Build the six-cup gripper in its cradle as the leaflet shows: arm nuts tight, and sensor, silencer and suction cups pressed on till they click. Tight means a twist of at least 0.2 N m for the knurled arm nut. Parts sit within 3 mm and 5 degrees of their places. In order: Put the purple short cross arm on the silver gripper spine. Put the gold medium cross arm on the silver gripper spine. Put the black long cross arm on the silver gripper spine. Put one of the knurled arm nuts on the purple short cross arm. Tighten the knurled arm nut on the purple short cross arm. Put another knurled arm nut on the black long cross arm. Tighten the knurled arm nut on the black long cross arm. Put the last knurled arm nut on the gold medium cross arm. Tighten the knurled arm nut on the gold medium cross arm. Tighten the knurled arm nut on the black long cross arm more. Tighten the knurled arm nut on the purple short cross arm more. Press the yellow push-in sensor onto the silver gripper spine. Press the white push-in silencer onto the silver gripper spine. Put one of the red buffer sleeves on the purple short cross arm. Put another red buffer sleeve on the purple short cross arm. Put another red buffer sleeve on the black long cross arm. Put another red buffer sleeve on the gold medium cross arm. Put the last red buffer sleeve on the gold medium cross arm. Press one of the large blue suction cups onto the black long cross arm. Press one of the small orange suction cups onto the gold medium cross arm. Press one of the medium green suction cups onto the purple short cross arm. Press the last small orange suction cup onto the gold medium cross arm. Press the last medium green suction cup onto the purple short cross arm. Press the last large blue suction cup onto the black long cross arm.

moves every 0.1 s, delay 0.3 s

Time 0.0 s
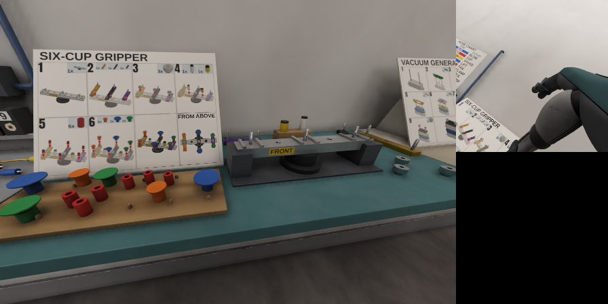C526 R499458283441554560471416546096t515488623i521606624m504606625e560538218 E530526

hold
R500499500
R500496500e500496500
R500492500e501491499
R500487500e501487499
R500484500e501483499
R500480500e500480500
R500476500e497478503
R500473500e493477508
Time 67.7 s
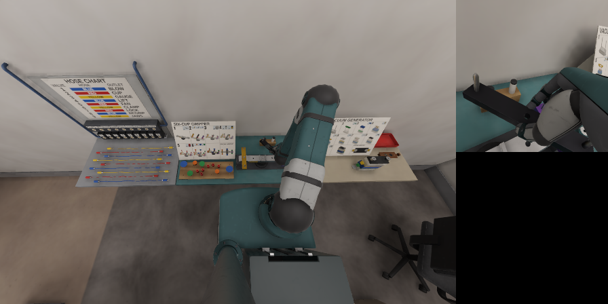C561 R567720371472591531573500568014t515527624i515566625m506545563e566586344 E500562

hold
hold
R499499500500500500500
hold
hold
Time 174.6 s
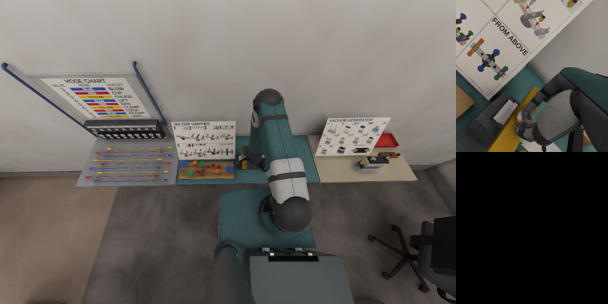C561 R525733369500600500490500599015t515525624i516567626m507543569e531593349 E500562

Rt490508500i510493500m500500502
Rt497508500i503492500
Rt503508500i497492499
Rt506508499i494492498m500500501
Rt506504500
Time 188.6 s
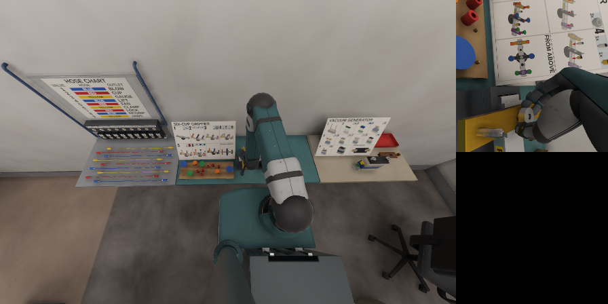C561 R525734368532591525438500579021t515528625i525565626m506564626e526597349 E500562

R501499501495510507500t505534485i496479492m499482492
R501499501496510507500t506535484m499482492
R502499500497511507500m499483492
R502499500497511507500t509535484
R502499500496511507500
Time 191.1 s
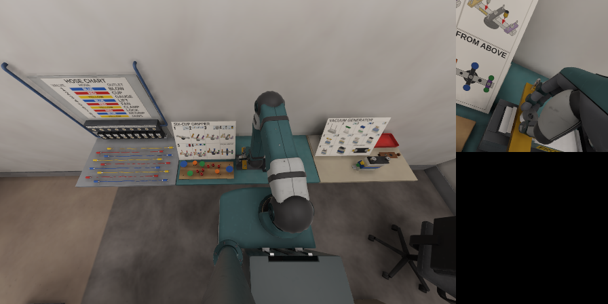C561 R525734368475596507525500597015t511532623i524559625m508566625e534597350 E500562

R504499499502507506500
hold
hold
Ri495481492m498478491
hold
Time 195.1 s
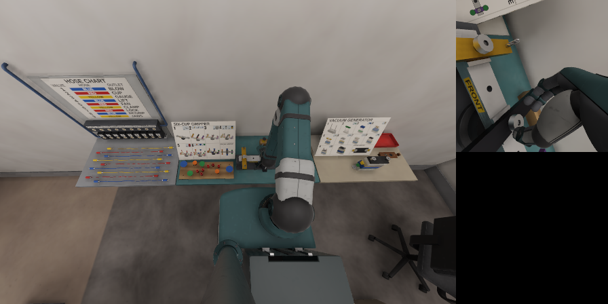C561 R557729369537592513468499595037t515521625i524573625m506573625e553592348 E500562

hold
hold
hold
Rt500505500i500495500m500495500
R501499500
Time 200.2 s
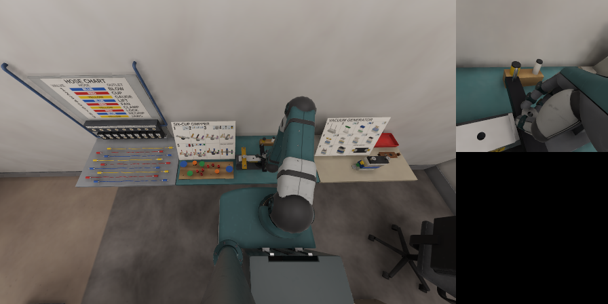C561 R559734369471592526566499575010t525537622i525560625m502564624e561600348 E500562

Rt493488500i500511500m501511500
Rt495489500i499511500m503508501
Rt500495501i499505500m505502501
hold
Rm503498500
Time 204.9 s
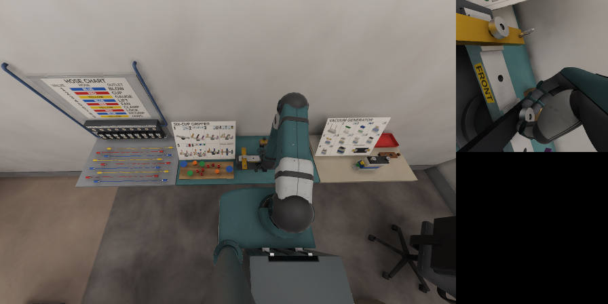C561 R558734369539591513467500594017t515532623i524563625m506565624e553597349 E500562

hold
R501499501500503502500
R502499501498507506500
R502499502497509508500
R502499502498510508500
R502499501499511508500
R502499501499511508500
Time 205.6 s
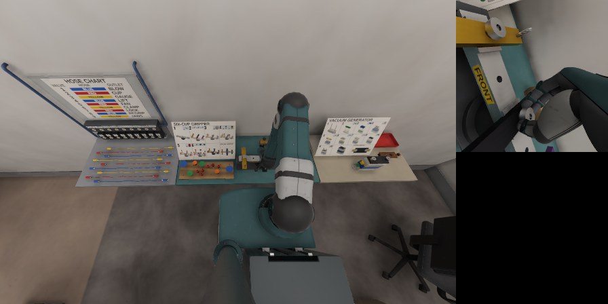C561 R559734369534594509473500596017t514532624i524562624m507565625e554596349 E500562

R502499501498511508500t507534485i497486495
R502499501499511508500
R503499501500510507500t509534484i497487495
R503499501500510507500
R503499501500511507500
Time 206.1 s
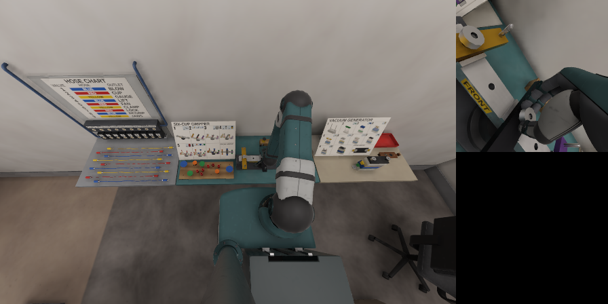C561 R558734369520598502492500600016t511532624i525561624m507565624e556594348 E500562

R503499501500511508500t512534484
R503499501500511507500
R503499501501511507500t515534484
R503499500501511507500
R504499500501511507500
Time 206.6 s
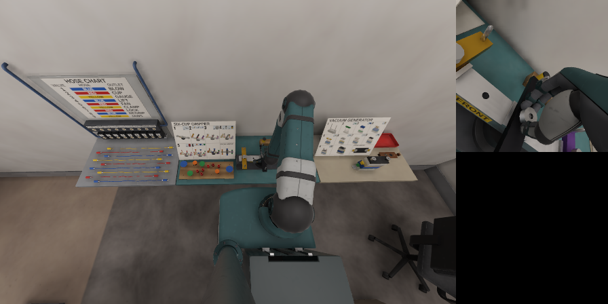C561 R558734369507600499511500599015t508532623i525560624m507565624e557593348 E500562

R504499500502511507500t518534484m498482492
R503499500502511507500
R503499500502511507500t520534484i496486495
R503499499503511507500
R502500499503511507500t521534483i497486494
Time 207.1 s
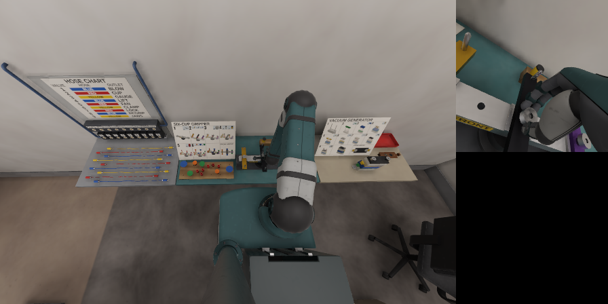C561 R558734369494600502530500596015t507532623i525561624m508565624e558594348 E500562

R503500499503511507500
R503500499504511507500t523535483m498481492
R503500499504511507500
R504500498504512508500t512533484m498481491
R504500494504511508500t492521490i498489496m498483493
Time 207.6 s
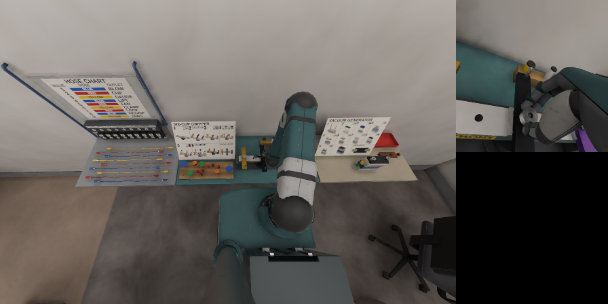C561 R558734369483598509547500588015t512532623i524560624m508566624e560596348 E500562

R502500492505511507500t491513494
R501501492505511507500i498489496
R500501492503508505500t493514492i498487495m500485493
Rt493514492i498485494m500484493
Ri498485494
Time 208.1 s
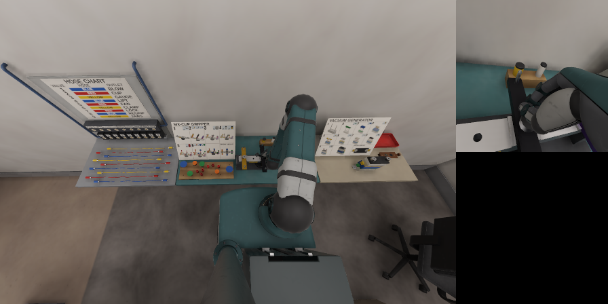C561 R559733370473593523564499577000t527553617i523557623m506560624e561599347 E500562

R499501493499500500500t494515492i498484494
R499499499500500500500t493510495i498487496m497486494
Rt492503498i499490497m498489495
Rt491497501i499494499m499494498
Rt490490503i500498500m500498499
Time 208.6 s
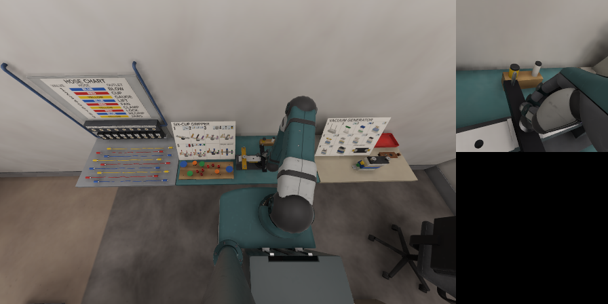C561 R559733370471592527567499574000t526553617i523558624m508559624e561600347 E500562

Rt491486504i500501501m499500500
R500500499500500500500t492492503i500498500m499497499
Rt495506498i499491496m499491496
Rt497519491i498484493m499485493
Rt498522489i497485493m499486493
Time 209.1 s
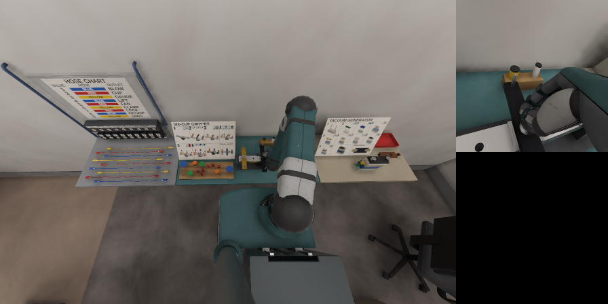C561 R559733371471592528567498574000t523548618i523559626m506558625e561599348 E500562

hold
Ri497484492m500488493
hold
Rt501515490i499482493
Rt501509493i500486495m501491495
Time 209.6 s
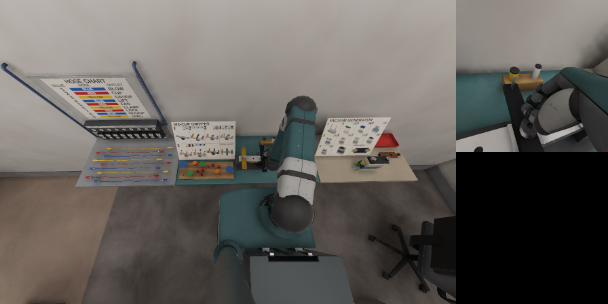C561 R559733372471591529567498574000t518553617i521558625m504553623e561599347 E500562

Rt499490501i501498499m501503499
Rt497470506i503513502m501515502
Rt497467506i502516502m501518502
Rt496464507i502514501m501515502
Rt496463507
Rt494467505i500502499m500502500
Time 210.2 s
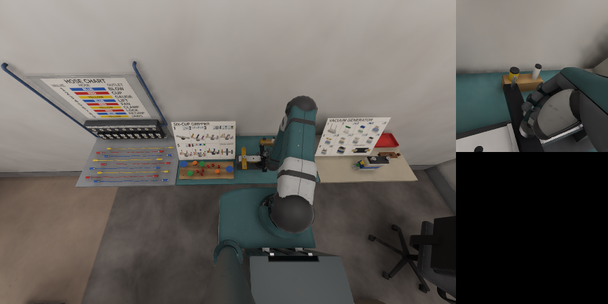C561 R560732372471591529567498574007t518545617i524568627m506566625e561599348 E500562

Rt494470504i500500499
Rt493471504
Rt493474504i500499500
Rt492475503
R500501500t500506500
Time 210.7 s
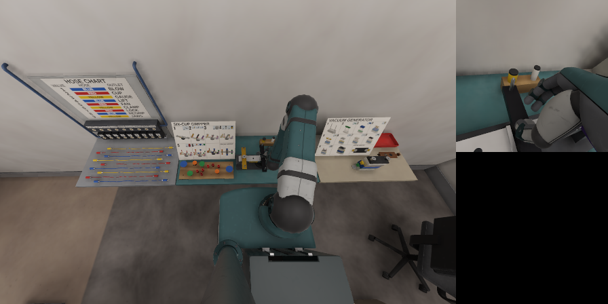C561 R559731372471591529568498574031t519527621i524574626m506573625e561598348 E500562

Rt502515500
Rt503515500
R500500499499497498500
R499501497498494494500t501504499
R499501497497490491500
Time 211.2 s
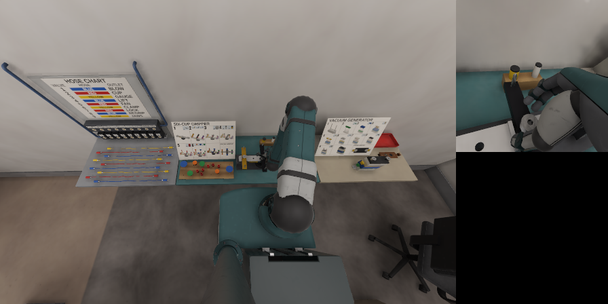C561 R559733371471592528567499574041t514517625i524573626m506573625e561600348 E500562

R499500499497487489500t500501500
R498499500497486488500
R498500500497486488500
R498500500497486488500
R498500500497486489500
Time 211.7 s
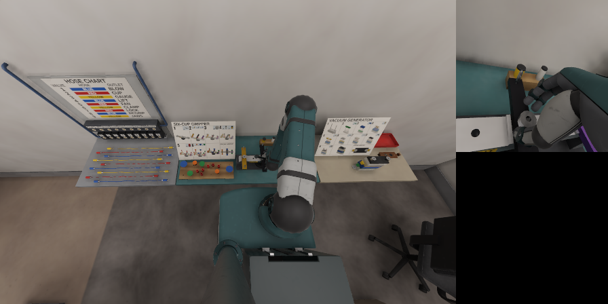C561 R559733370482597519551493586037t515521624i524573626m506573625e560598348 E500562

R498500500497486489500
R498500500498486488500
R498500500498485488500
R498501499497485488500
R498501499497486488500
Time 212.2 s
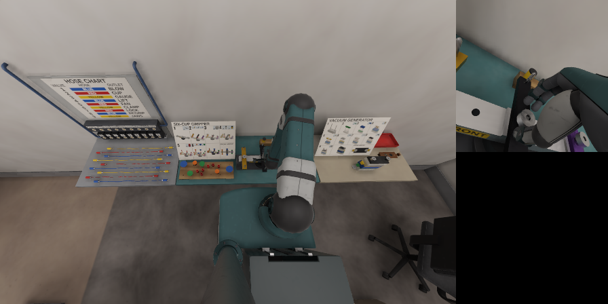C561 R559733370500599511524489596037t515521624i524573626m506573625e558597348 E500562

R498500499498486488500
R498500499498486488500
R498501499497486488500
R498501499497485488500
R498501499498486488500
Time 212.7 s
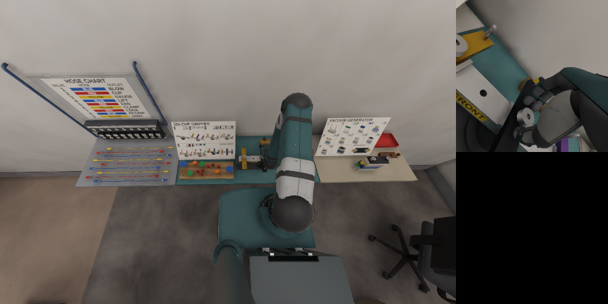C561 R559734369520597510495491599037t515521624i524573626m506573625e556597349 E500562

R498501499498487490500
R498501499498489491500
R499500500499493494500
hold
hold
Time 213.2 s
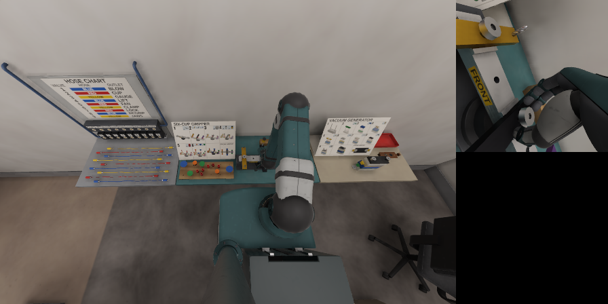C561 R559734369537592513469499595037t515521624i524573626m506573625e554597349 E500562

R500500500500500500500t500505500i500493499m500495500
hold
R499501500t500505500i500493500m500495500
Rt500504500i500495500m500495500
Rt500504500i500495500m500495500
R501500500500501501500t500504500i500494500m500495500
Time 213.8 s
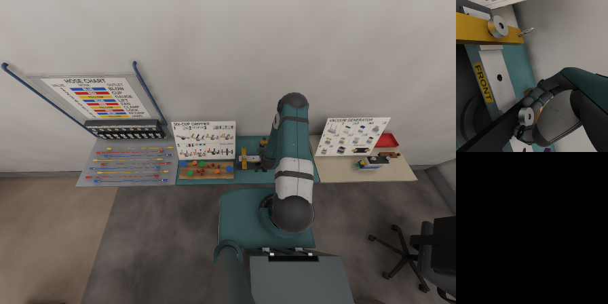C561 R559734369539591514467500594028t515525624i524567625m506569625e553597349 E500562

R501500500499504504500t500499500i499494500m500499500
R502500500498508507500i499496500
R502500500497510508500t501515496i498493497m500493497
R503500500497510508500t503529490i498487494m499486494
R503500500498511508500t505537484i497482492m499481492
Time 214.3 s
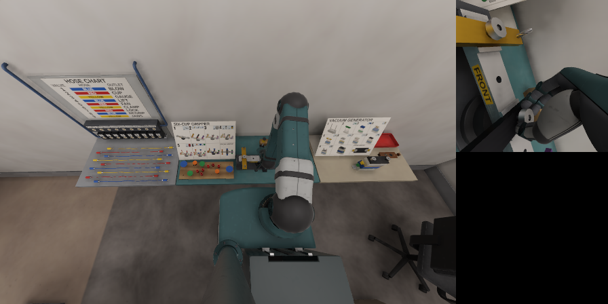C561 R558734369536593511471500596022t515527625i524562626m506565626e554596349 E500562

R502499501499511508500
R502499501499511508500
R502499501499511508500m499482491
R502499500500510507500
R503499500500510507500
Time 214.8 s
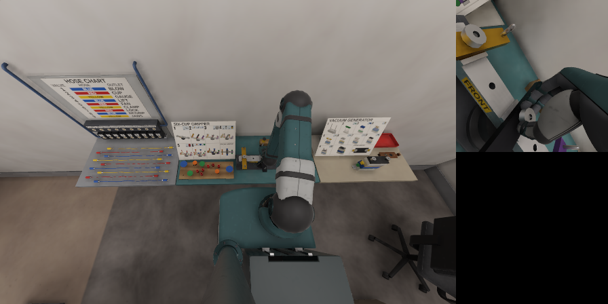C561 R558734369522598502489500599016t513530624i525560625m507564625e555594348 E500562

R503499500500511507500t510535484
R503499500501511507500
R503499500501511507500
R503499500501511507500t513535484i496485494m497480492
R503499500501511507500
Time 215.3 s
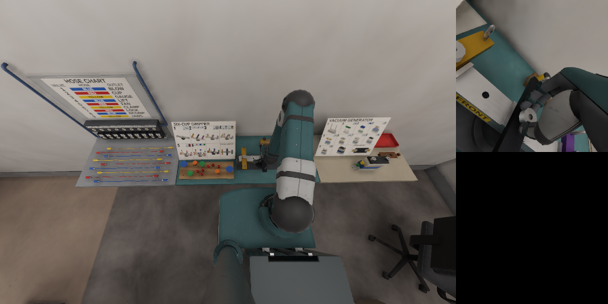C561 R559734369509600499509500600016t510531624i525559625m508564625e557593348 E500562

R503499500501511507500t516535484m497480491
R503499500502511507500
R504499500502511507500t518535484i496484493m497479491
R504499499503511507500
R504500499503511507500
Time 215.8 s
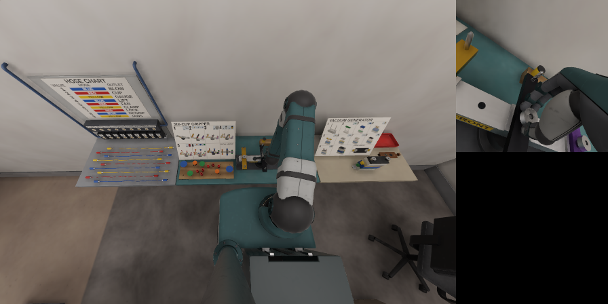C561 R558734369496600501527500596016t507531623i525559625m508565625e558594348 E500562

R505499498503511507500
R505500496503511507500t498530485i497487494
R504500493503511507500t494517492i497487495m502483493
R502500492503511507500
R502501491503511507500i497485494
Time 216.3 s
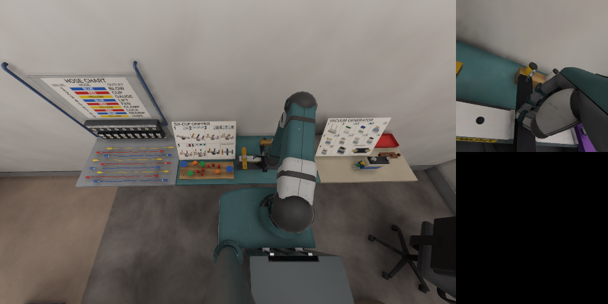C561 R559734370484598509545499589000t526550617i523555623m504559624e560595347 E500562

R502501491504511507500t494517491i498483493m498482492
R502501491505511507500
R501501491504510507500t493518490i499483493
R500501492502506505500t493520489i497482492m494481491
hold
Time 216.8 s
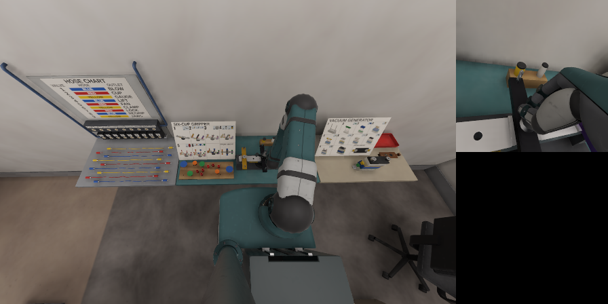C561 R559734370474594522562499579000t527550619i522555625m511559625e561599347 E500562

Ri492482492
Rt493522488m494480490
R500499499500500500500
Ri496481491
hold
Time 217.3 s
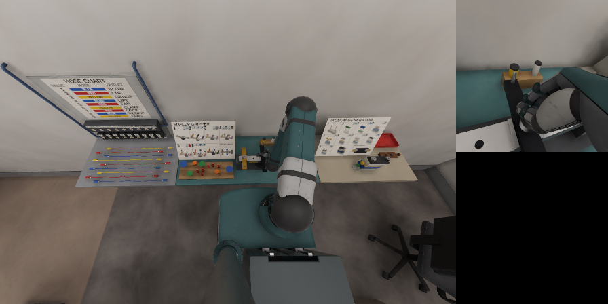C561 R559734370471592527568499574000t528549619i525555625m510558625e562600347 E500562

hold
Ri493479491
hold
Rt495520488
Rt497516490i493482492m496486492
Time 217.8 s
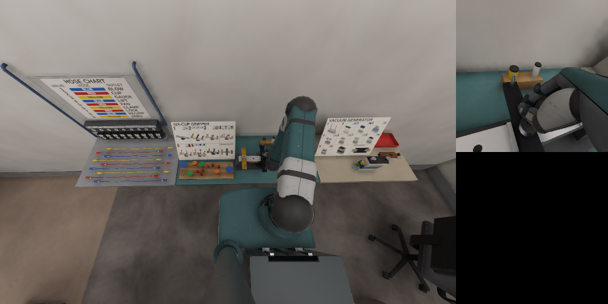C561 R560733371471591528568499574000t525551619i527556626m509554624e562600347 E500562

R498500494t493499498i496494497m498496496
Rt491477503i498511500m498512500
Rt491468505i500516501m498515501
Rt490465506i501515501m499518502
Rt489462506i500509500m499510501
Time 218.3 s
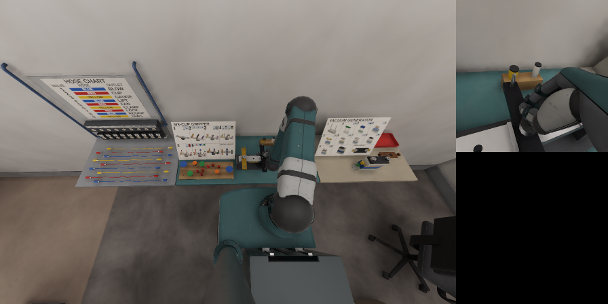C561 R560734371471591528568499574000t523550617i525559626m508556623e561600347 E500562

Rt487463505i499503499
Rt485461505
Rt482462503
Rt492491500
Rt503511501i500499500
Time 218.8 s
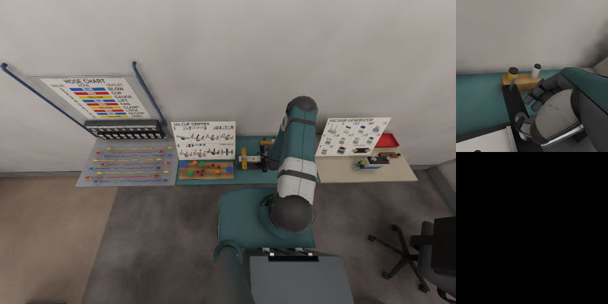C561 R560733371471592528568500573042t517516624i524574626m507573625e562599348 E500562

Rt506517501
Rt506514500i500499499
Rt503508500
hold
hold
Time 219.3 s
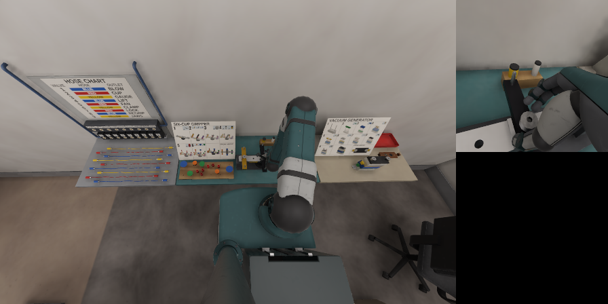C561 R559733370471592527568499574040t514517624i524573626m507573625e562600348 E500562

hold
hold
hold
hold
R500500499499498499500
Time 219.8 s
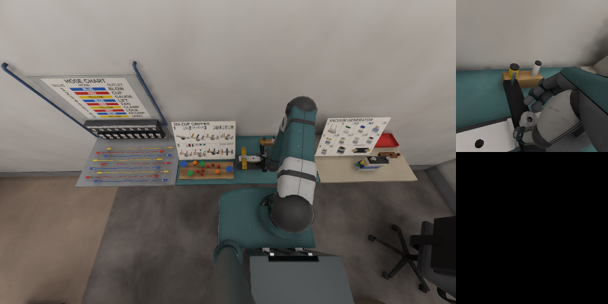C561 R559733370471592527568499574036t515521624i524573625m507573625e562600348 E500562

R499501496498495496500
R498501495498491492500
R498500498497487490500
R498500500497486488500
R498500501497486488500
R498499501497486488500
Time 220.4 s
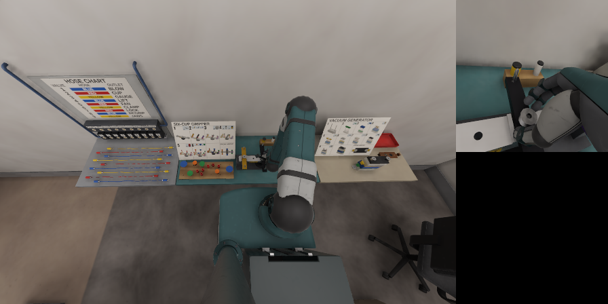C561 R559734369476595522560496580036t515521624i524573625m507573625e561599348 E500562

R499499501498486488500
R498500501498486488500
R498500501497485488500
R498500500497485488500
R498500500497486488500
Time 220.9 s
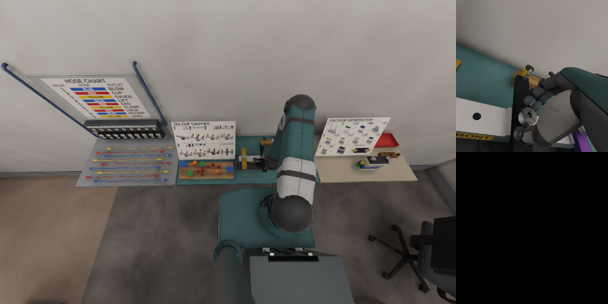C561 R559734369494599513535490593036t515521624i524573625m507573625e559598348 E500562

R498500500498486488500
R498500500498485488500
R498500499497485488500
R498500500498486488500
R498501500498486488500
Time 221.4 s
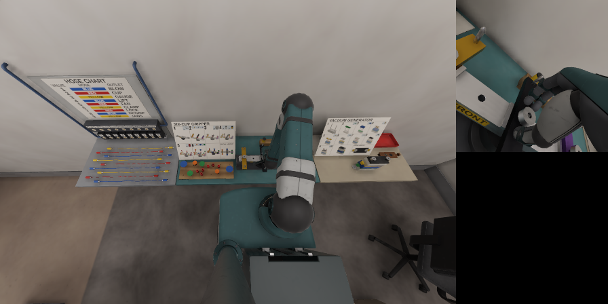C561 R559734369513599509505490599036t515521624i524573625m507573625e557597349 E500562

R498501500498486488500
R498501499498486489500
R499500499498489491500
R499500499499492494500
R499500500500496497500
